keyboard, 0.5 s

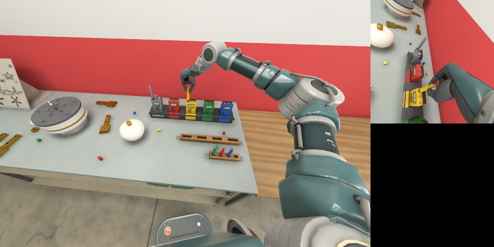R 13 376 537, 1 100 0, -80 1 59, 0, tips 13 35 124, 16 55 126, 6 45 63, -10 43 56, -22 42 51. Base. Head -9 50. Camera 1375, 0 77 64, 100 0 0

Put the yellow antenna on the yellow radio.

> e51 x1 thumb 1 0 1
